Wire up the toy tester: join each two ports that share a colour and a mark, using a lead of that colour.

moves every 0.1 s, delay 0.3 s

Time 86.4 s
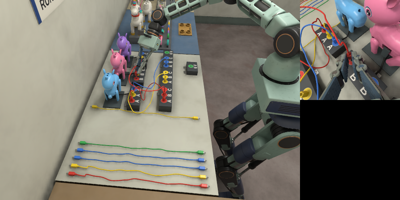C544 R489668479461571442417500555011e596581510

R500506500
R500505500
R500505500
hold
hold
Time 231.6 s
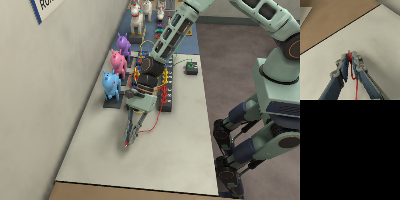C544 R485669378471576441410500544011e561550438

R510468554514492495500e515484493
R510471557514493495500e513488496
R511476559514494495500e510491500
R511481560515495496500
R511485560515496496500
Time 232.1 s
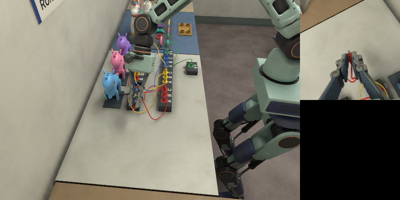C544 R490647404486589457404500529011e573535432

R511488561515496496500
R510491562516497497500
R510493561516497497500
R510495562516497497500
R509498563517497497500e496503498
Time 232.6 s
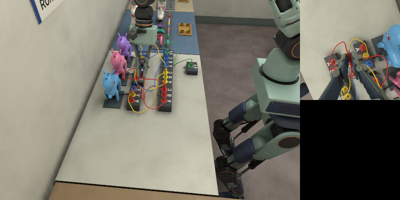C544 R496636437496598481402500520011e578531434

R507501562517497497500
R504502560518496497500
R501506561520495498500
R497509559522493498500
R490515555525491499500
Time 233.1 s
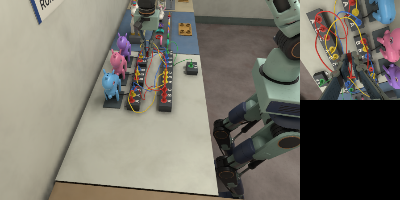C544 R502634471502599511401501515011e577532435

R483521551526490500500
R477531543526492500500e467540474
R476539534523496501500e462553472
R481547520516498501500
R491549508508500501500
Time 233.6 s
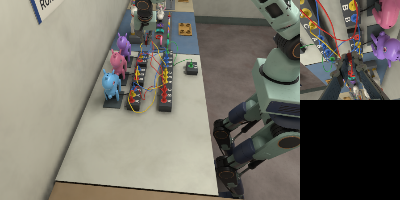C544 R499640503502586550400501502011e568540431

R497543503
R498531500
R500516499
hold
R500501499500500500500
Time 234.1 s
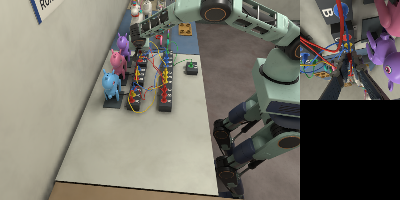C544 R492663513500571570400501499011e553565423

hold
R500501500
R500506499
R500511498
R499510499
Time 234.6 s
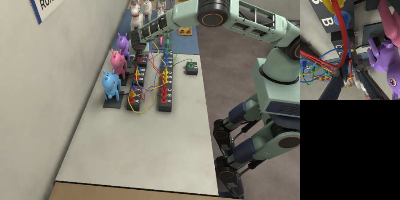C544 R492667513500571570400501499011e552567423

R499506499
R500505500
R500505500
R500504500
hold
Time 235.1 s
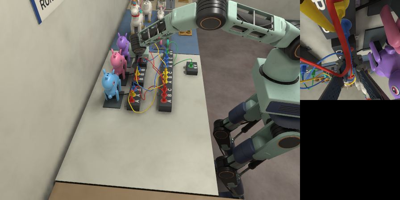C544 R491671513500571570400501499011e551571423

hold
R500509500
R500515500
R500518500
R500519500
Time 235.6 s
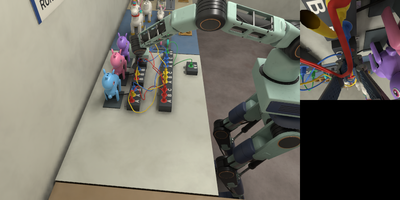C544 R491672513500571570400501499011e551571423

R500518500
hold
hold
R500509501
R500501501
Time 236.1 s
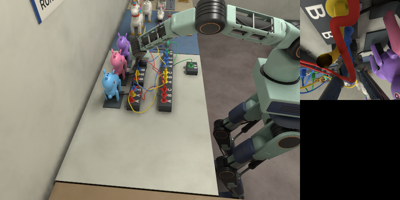C544 R491674513500570572400500499011e550574423

R500500500
R500500500
R500500500
hold
hold
R500500500500500500515
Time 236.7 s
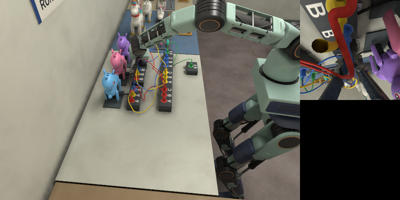C544 R491674513500571570400501499011e551572423

hold
hold
hold
hold
hold
hold
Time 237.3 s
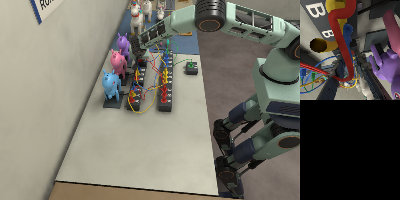C544 R491674513500571570400501499026e551572423

hold
R500492492
R500482483499500500500
R500470475497500500500
R501463472494501499500
R500456474489501499500e519460508
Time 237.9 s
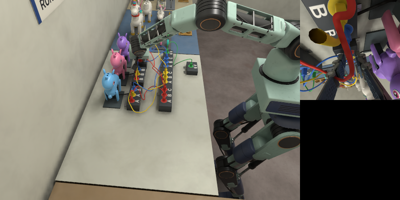C544 R491671511500571570400501499026e551571423

R500451480485502500518
R501448487484501500500
R500447490484500500535
R500451492487500499500
R500457494490500499531
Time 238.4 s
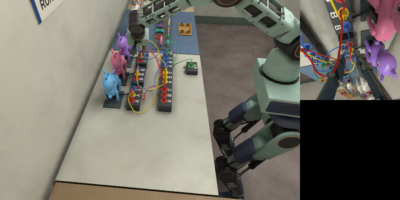C544 R491648497501583556400500500031e560551424

R499466496493499500500
R500475498496499500500
R500488499
hold
R500500500
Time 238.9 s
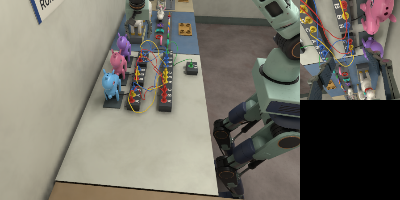C544 R491625494500592539400500499080e570538435

hold
hold
hold
hold
hold
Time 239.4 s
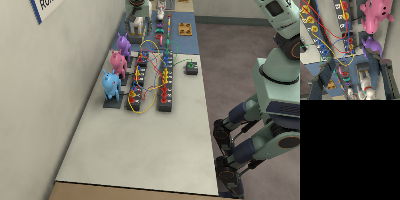C544 R491623493500592538400501499080e571538435

hold
hold
hold
hold
hold
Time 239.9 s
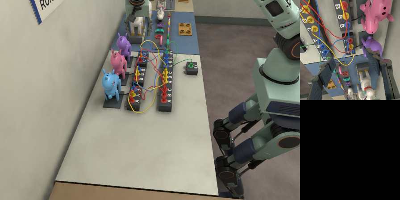C544 R491623493500592538400501499080e571538435

hold
hold
hold
hold
hold
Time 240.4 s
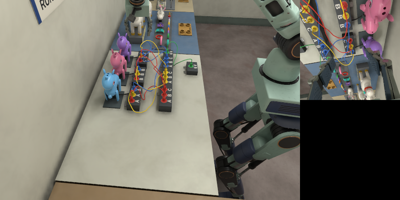C544 R491623493500592539400501499080e571538435

done
